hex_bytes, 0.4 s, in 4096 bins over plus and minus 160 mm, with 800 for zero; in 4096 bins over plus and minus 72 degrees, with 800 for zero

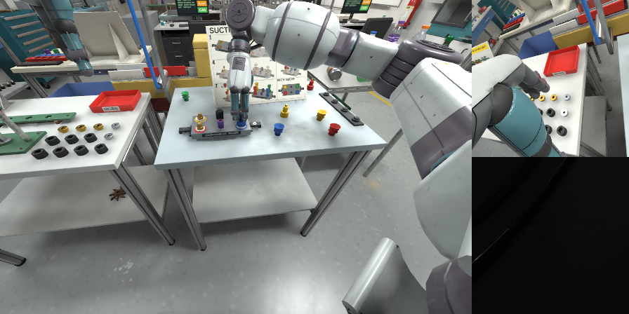R 18 298 501, 1 100 0, -19 0 -98, 11, tips 21 42 153, 34 73 155, 9 73 154. L -333 111 410, 0 100 0, 62 0 -78, 119, tips 22 14 152, 30 -130 154, 6 -130 154. Base. Camera 376, 0 71 71, 100 0 0

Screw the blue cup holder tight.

8098058097FE801917FFF80E88B7CA7F77B57EC7FF7C67E9800800800800800800000800800800800800800800800800800800800
